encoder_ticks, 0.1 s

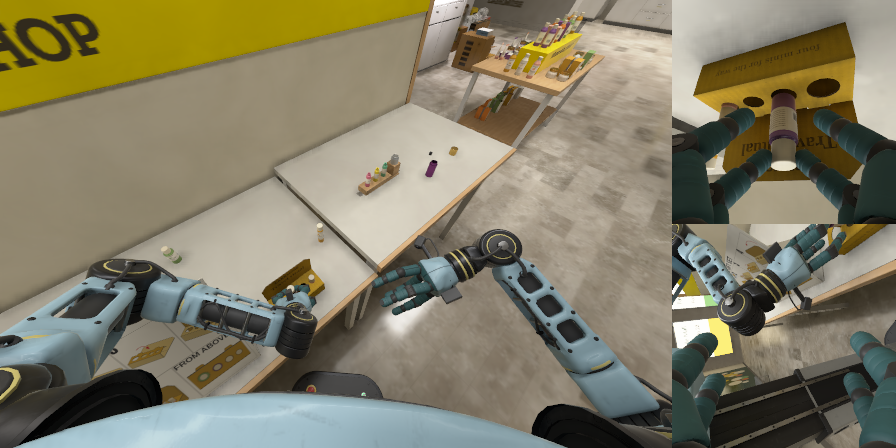R joints 0 44 -15 120 -73 86 -75, 294 -93 1086, -33 85 -41, 15 -38 -91, 99, tips 19 -58 131, 19 58 131, -19 58 131, -19 -58 131. L joints 48 36 -108 122 5 -99 34, 343 142 910, 57 26 -78, -41 91 0, 43, tips 18 30 131, 19 -30 131, -19 -16 130, -19 16 130. Torso joints 850. Base. Camera 127 4 1542, 61 4 -79, 7 -100 0
2046,2545,1878,3412,1222,3027,1189,99,19,-58,131,19,58,131,-19,58,131,-19,-58,131,2600,2459,814,3437,2102,923,2438,43,18,30,131,19,-30,131,-19,-16,130,-19,16,130,850,0,0,2048

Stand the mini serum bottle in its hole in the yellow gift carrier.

2046,2545,1878,3412,1222,3027,1189,100,19,-57,131,19,58,131,-19,58,131,-19,-58,131,2592,2452,809,3431,2094,923,2445,43,18,30,131,19,-30,131,-19,-3,125,-19,3,125,850,0,0,2048
